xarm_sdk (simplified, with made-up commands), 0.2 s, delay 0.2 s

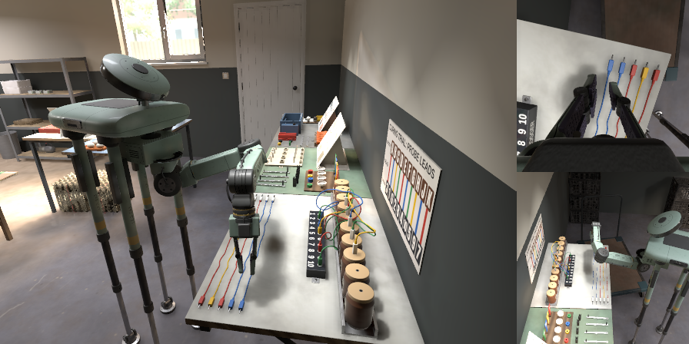R 735 -211 930, 15 -23 -96, -85 -53 0, 20. Base. Camera 1137 -781 1501, -49 79 -38, 86 51 -3
arm.set_servo_cartesian([735.2, -211.0, 930.0, -179.9, -16.1, -58.1])
arm.set_gripper_position(142)
base.move(0.0, 0.0, 0.0)

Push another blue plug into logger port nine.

arm.set_servo_cartesian([737.3, -241.7, 901.2, -179.9, -9.5, -68.4])
base.move(-0.1, 0.0, 0.0)
